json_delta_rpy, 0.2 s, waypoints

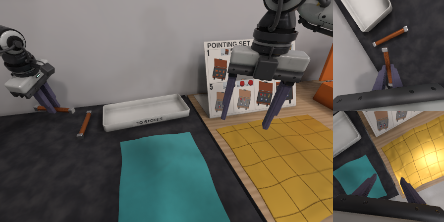R 504 -128 163, -1 0 -100, -23 -97 0, 87. L 573 503 78, 25 13 -96, -97 -3 -26, 16. Base. Camera 156 14 418, 80 13 -59, 16 -99 0

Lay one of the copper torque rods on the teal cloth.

{"right": {"position": {"x": 47.9, "y": -2.3, "z": -4.0}, "rotation": {"roll": 0.1, "pitch": -0.5, "yaw": -10.0}, "grip": 0.52}, "left": {"position": {"x": -13.8, "y": -51.0, "z": 3.0}, "rotation": {"roll": -0.1, "pitch": 0.5, "yaw": 2.5}, "grip": 0.00}}
